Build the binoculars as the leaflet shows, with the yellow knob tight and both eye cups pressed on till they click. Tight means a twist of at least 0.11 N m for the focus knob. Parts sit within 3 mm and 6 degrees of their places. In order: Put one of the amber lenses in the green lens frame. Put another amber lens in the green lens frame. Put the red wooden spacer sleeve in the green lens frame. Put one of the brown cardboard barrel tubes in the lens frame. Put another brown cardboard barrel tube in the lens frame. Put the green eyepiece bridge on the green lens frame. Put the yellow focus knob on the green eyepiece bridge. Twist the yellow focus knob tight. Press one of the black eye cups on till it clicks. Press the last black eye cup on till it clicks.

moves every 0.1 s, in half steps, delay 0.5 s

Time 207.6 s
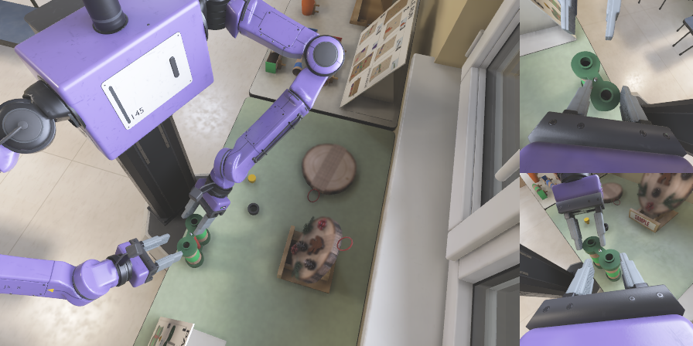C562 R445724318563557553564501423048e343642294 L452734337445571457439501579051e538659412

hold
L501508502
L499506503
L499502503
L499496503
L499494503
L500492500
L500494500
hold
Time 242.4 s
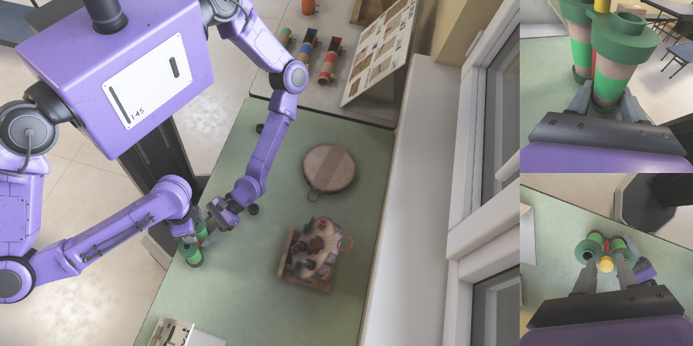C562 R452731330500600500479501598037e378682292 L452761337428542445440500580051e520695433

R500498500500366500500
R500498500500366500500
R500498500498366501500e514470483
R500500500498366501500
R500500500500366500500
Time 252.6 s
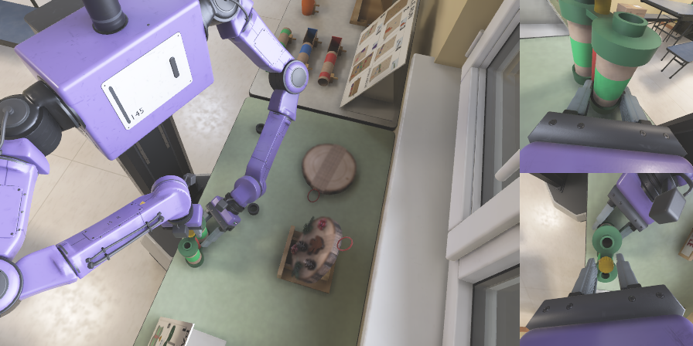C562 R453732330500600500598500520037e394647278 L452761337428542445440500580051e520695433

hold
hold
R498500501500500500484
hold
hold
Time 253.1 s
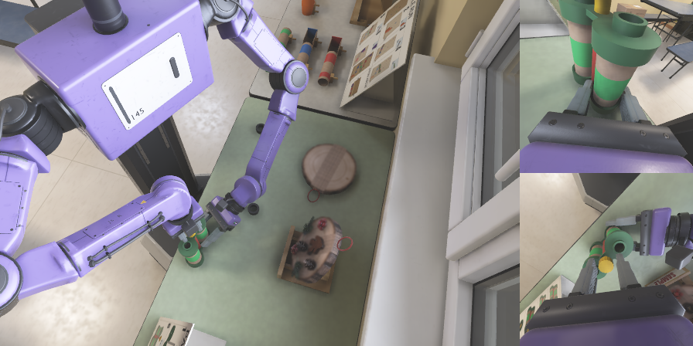C562 R453732330501600500577499564037e396644277 L452761337428542445440500580051e520695433

hold
R500500500500512500500
R500500500500534500495
R500500500500564500500e490524503
R500500500500596500500
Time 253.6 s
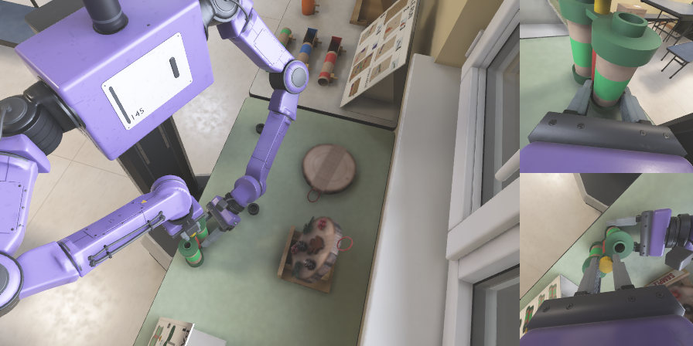C562 R453732331500600500577499564025e396644277 L452761337428542445440500580051e520695433

R500500500500616500500
R500500500500626500500
R500500500502630499500e478538505
R500500500502632499500
R500500500502632499500
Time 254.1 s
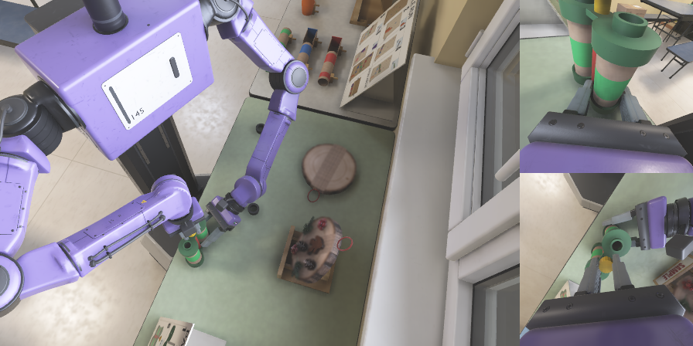C562 R453732330500600500593500536025e395647278 L452761337428542446440500580051e520695433

R498500501500630500500
R498500501500630500500e481534508
R498500501500630500500
R500500500502632499500
R500500500502632499500
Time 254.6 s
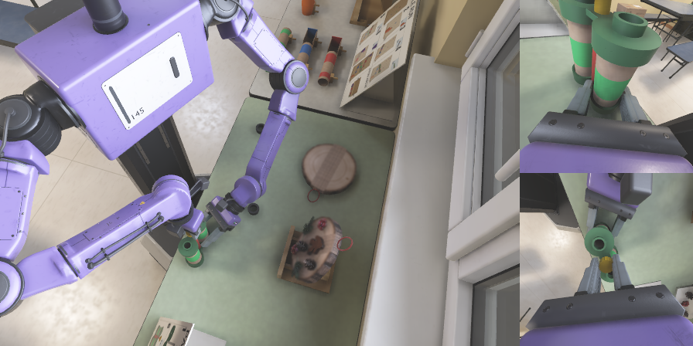C562 R453732330500600500588500452025e392653278 L452761337428542446440500580051e520695433

R501500502502632499500e483534511
R499500503502630499500
R499500503502630499500
R499500503502630499500
R501500502503630501500e483536514
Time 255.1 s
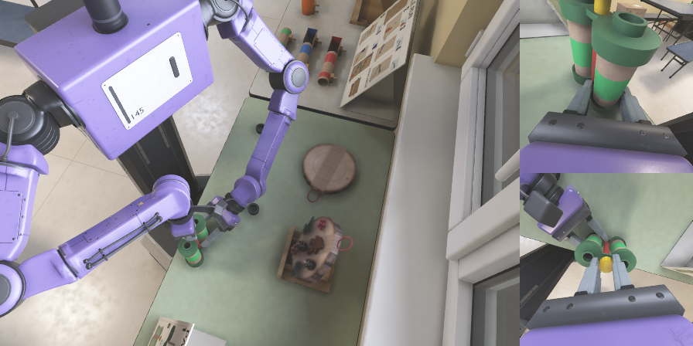C562 R453732330500600499498499400025e387661280 L452761337428543446440500580051e520695433

R501500502503632501500
R501500502502632499500
R501500502502632499500
R501500502502630499500
R500500500502632499500e483536523
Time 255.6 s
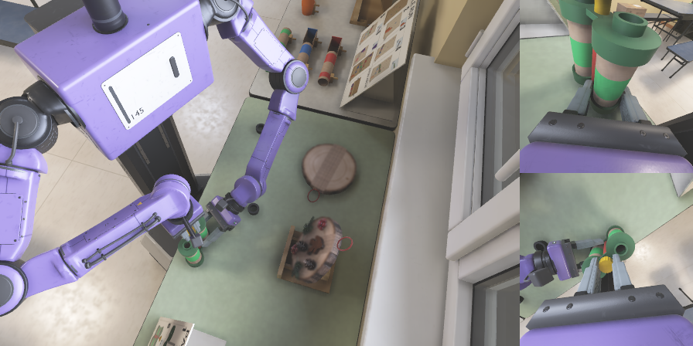C562 R453732330500600499416500446025e384668283 L452761337428542446440500580051e520695433

R500500500500632500500
R500500500500632500500
R500500500500620500500
R500500500500600500500
R500500500500568500500
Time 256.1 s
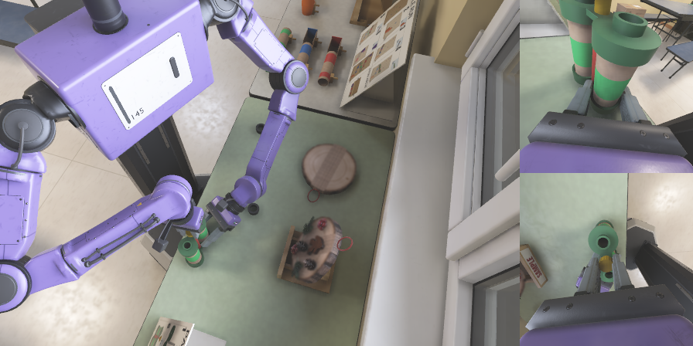C562 R453732330500600500409500541025e381675287 L452761337427542446440500580051e520695433

R500500500500538500500
hold
hold
hold
hold
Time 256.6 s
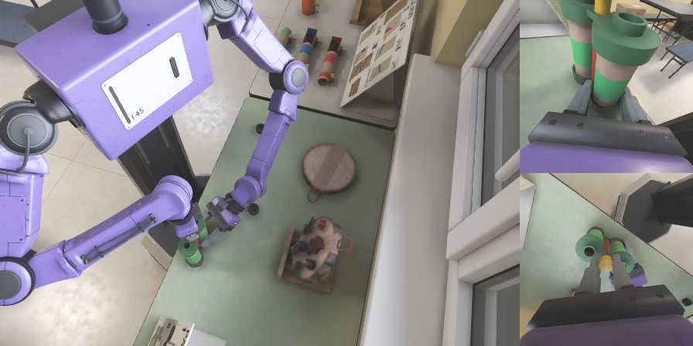C562 R453732330500600500463500593025e379680290 L452761337427542446440500580051e520695433

hold
hold
R498502501
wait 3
R500502500500510500500
R500502500500518500500
R500502500500524500500
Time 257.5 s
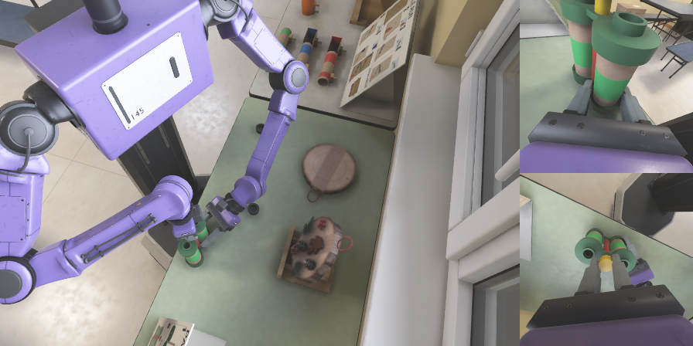C562 R453732330500600500473500596025e378681291 L452761337427542446440500580051e520695433

R500502500500526500500
hold
R500500500500510500500
hold
hold
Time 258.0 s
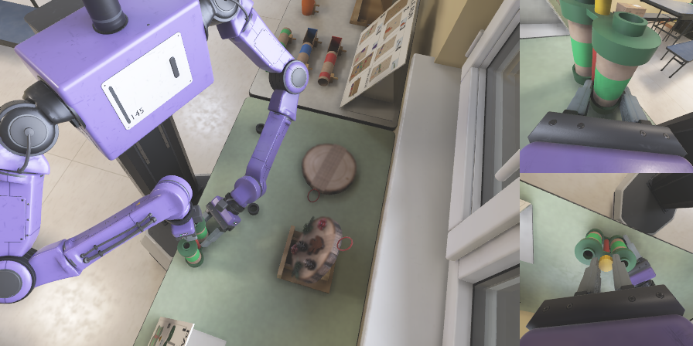C562 R453732330501600500479500598025e378682292 L452761337427543446440500580051e520695433

hold
hold
hold
R501500502500502500513 L500498500500498500513
hold
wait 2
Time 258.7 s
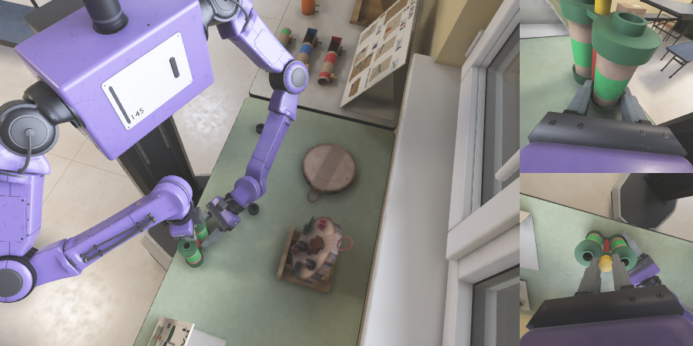C562 R453732330501600500489500599025e378682292 L452761337427542446440500580051e520695433

R500498500 L502500504
R498490501 L508498507
R500480500500496500500 L517492514
R502472499500490500500 L528488521
R508468498499478503500 L539482534e527476533
R512468498499464503500 L548478547
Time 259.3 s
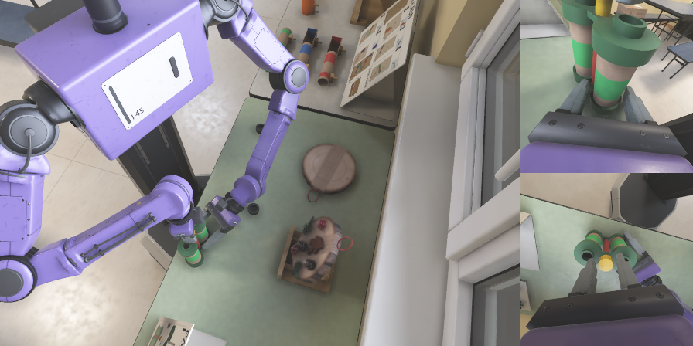C562 R453732330501600500489500599038e378683292 L452760337428542445440500580064e520695434

R519472494499446503503e533482485 L553474564504498498500
R526482493499428503500e537482484 L556474581504494495500
R529490491497414504500 L553474597507492492497
R532498492497406504500 L550474609507490492500
R534500491496404502504 L548474617509488491500
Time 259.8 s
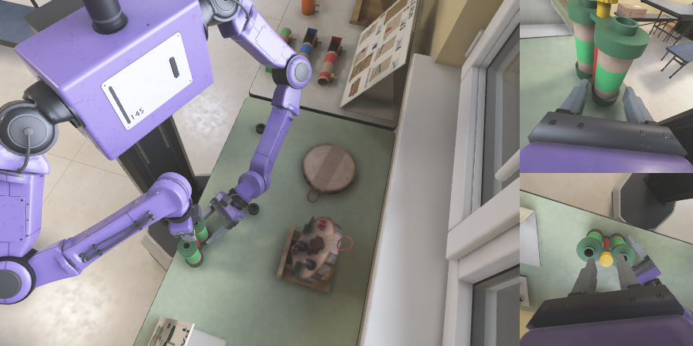C562 R453728330500600500484500599038e379681291 L456759340428543445439500580064e523693437

R534500491496404502500 L545474621510488490500
R533500489495402503500 L542476614510488490500
R533500489495402503500 L536480599510490493500
R535500490496402500504 L529484578506492494497
R535500490496402500500e526478493 L521488555505494497500
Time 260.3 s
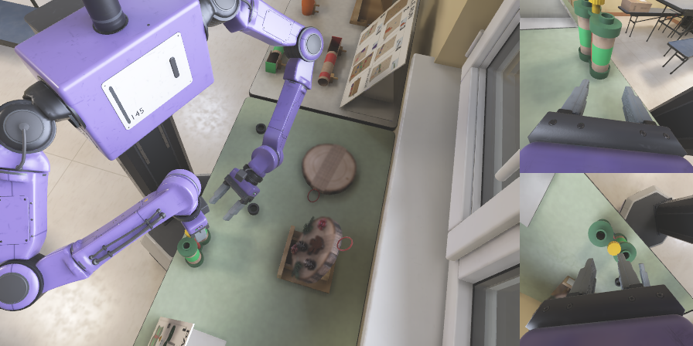C562 R459724328498600498430500572045e389675286 L469752360434548443435500576061e532679459

R535500490496402497500 L511492533
R535502490496402497500 L506498515
R535502490496404497503
R535502490496404497500 L501500502
R536500492496402497500
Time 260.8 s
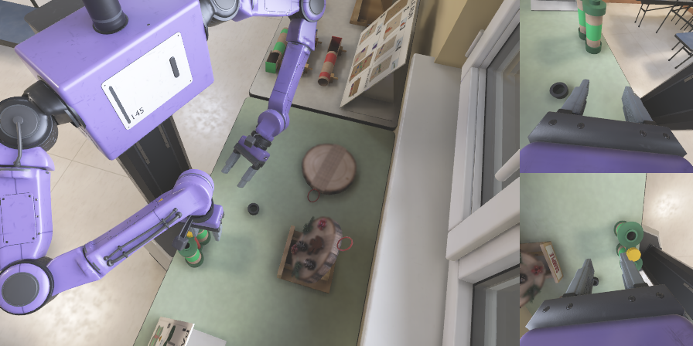C562 R467724326500600494400500506049e397668283 L478748382442556441429500570058e531664477

R537500493495402496500
R537500493497402495504 L500500500
R536500494497402495500e510486497
R534502495499402494500
R534506500499404494500
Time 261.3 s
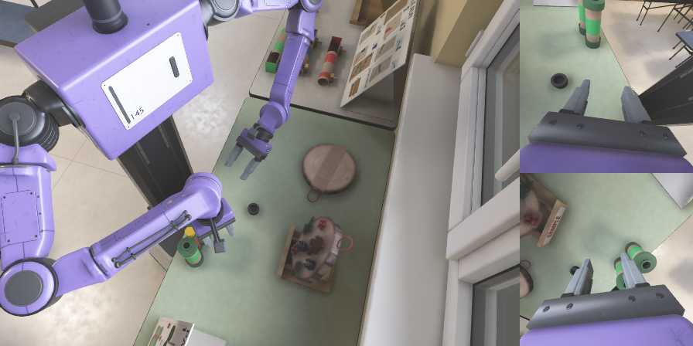C562 R474725324505600493418500443052e401664282 L479747385443557441428500570058e531663479

R533512510500406488500
R532522526502406483500
R528534544509408475503
R525546562515410469500e487536509
R520554575520412466500e484548513
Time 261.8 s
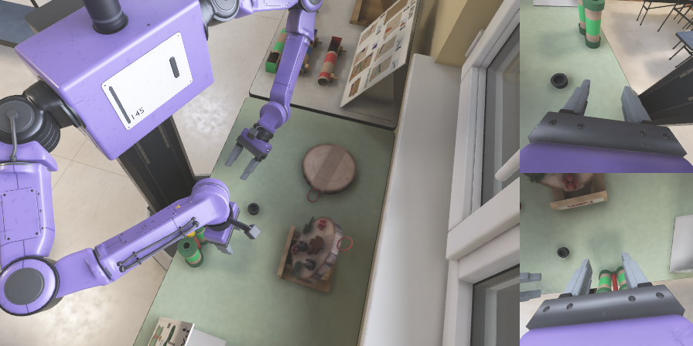C562 R482725323513599498485500401056e404659281 L479747385443557441428500570058e531663479

R519558585527412465500e492552518
R515560590533414468500e506554524
R513558591536416474500e521554530
R509554584536422478500
R506546574534432484500
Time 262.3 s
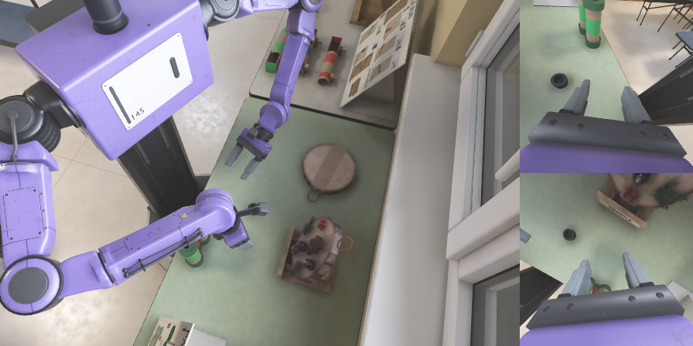C562 R489731329523596513547501412059e404661282 L479747385443557441428500570058e531663479

R502536558528446489500
R501524540519462494500
R500514525512476498500
hold
hold
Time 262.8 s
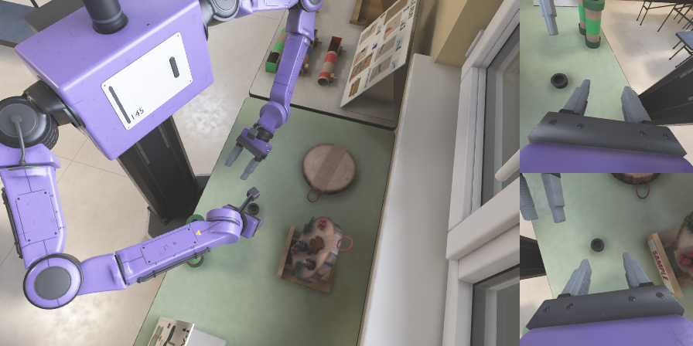C562 R492744349521582553593500463059e409674289 L479747385443557441428500570058e531663479

hold
hold
hold
hold
hold
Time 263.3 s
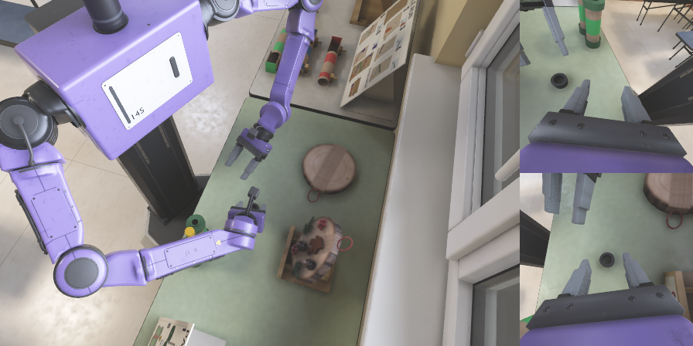C562 R493749356510575566599500485059e414678292 L479747385443557441428500570058e531663479

R500508504
R500514509
R500528516
R502536520
R502542524
R503542526
R503538521
R502532517
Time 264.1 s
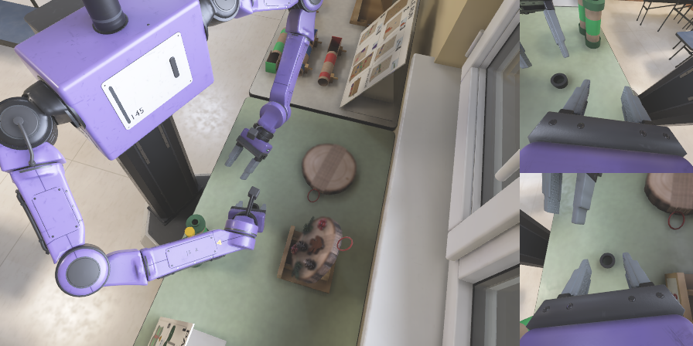C562 R493750357510574566599500485059e414678293 L479747385443557441428500570058e531663479

R502522512
R500516509
hold
hold
hold
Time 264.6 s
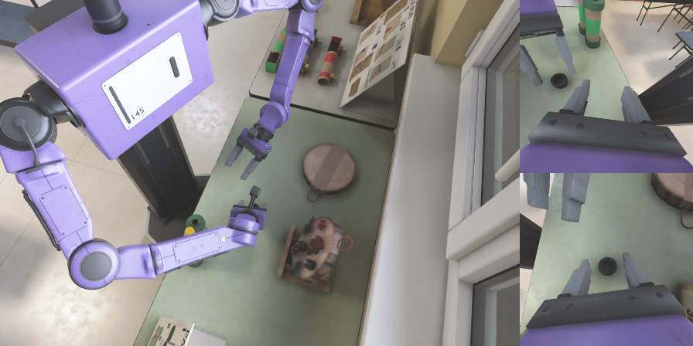C562 R493758362510574566599500485059e417683297 L479747385443557441428500570058e531663479

R500500500
hold
hold
R500500500502500499460
R500500500502500499460
R500500500500500500460
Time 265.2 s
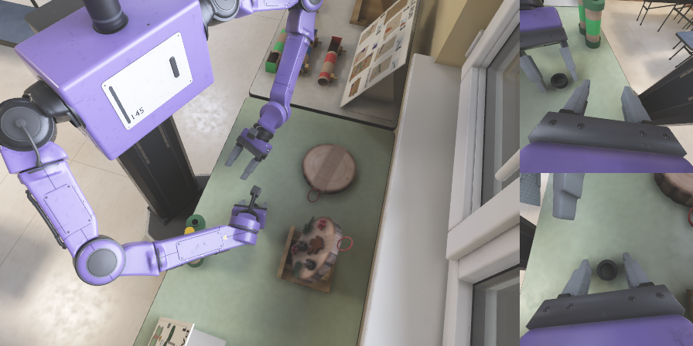C562 R493762363510574566599500485059e418684299 L479747385443557441428500570058e531663479

R500500500500500500490
R500496500500500500490
R500490500500500500490
R498476496500502500500
R493462490
R481446478500506500500
R470432466500508500500
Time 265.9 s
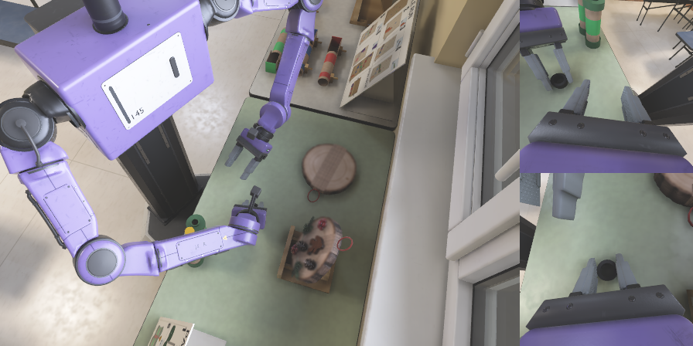C562 R494762363510574566599500485035e417685299 L479747385443557441428500570058e531663479

R457422450500512500500
R448416437500514500500
R438416427501516502500
R435414422503518501500
R431416419503518501500e384446467
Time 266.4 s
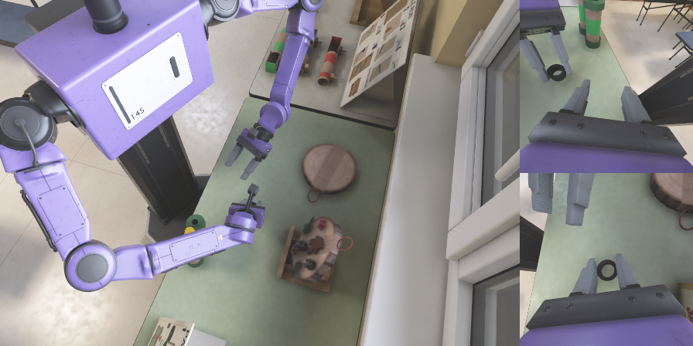C562 R492754361512574566598500483035e415682296 L479747385443557441428500570058e531663479

R427422421501516502500
R419434423501514502500
R412448427500512500500
R409466433500510500500
R412486443
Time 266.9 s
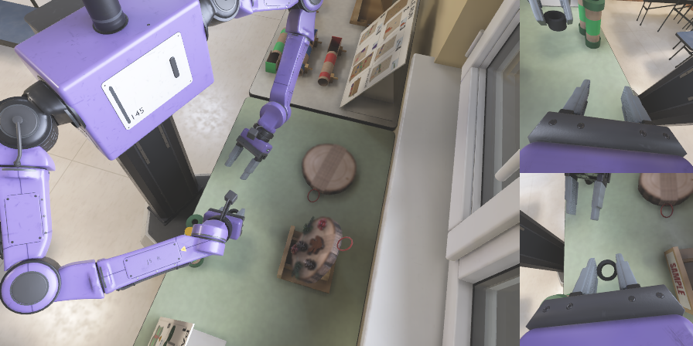C562 R478734345521574564595499469035e391668283 L479747385443557441428500570058e531663479

R425504454501504502500
R443514467
R465518478
R483516489
R493514495
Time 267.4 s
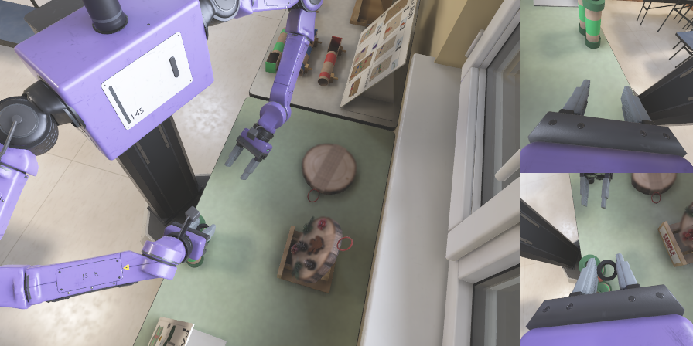C562 R461724331527575561592499461035e371658282 L479747385443557441428500570058e531663479

hold
hold
hold
hold
hold
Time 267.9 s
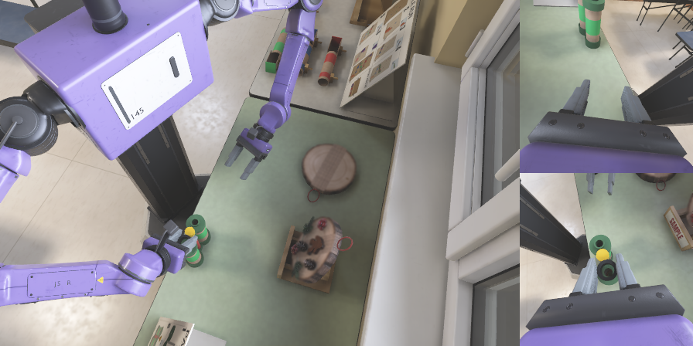C562 R452727325527574561592500460035e360653285 L479747385443557441428500570058e531663479

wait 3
R500504500
R500508500
R500514500
R500516500
R500520500
R500518500
R500514500
hold
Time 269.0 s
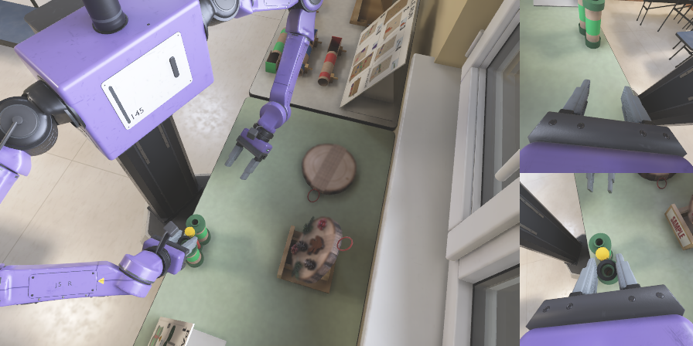C562 R452728325527574561592500460035e360654285 L479747385443557441428500570058e531663479

hold
hold
R500502500
R500504500
R500508500
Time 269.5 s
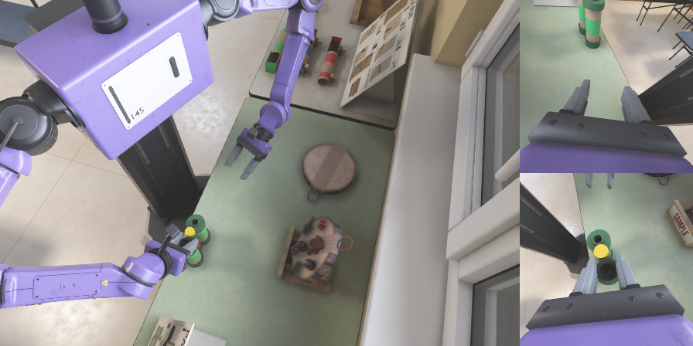C562 R452732325527574561592500460035e361655285 L479747385443557441428500570058e531663479

R500512500
R500516500
R500520500
R500520500
R500520500
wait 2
R500512500
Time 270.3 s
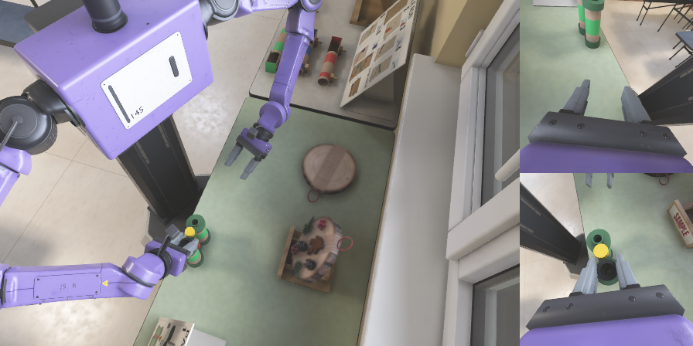C562 R452732325527574561592499460035e361655285 L479747385443557441428500570058e531663479

R500508500
R500504500
R500500500
R500494500
R500490500
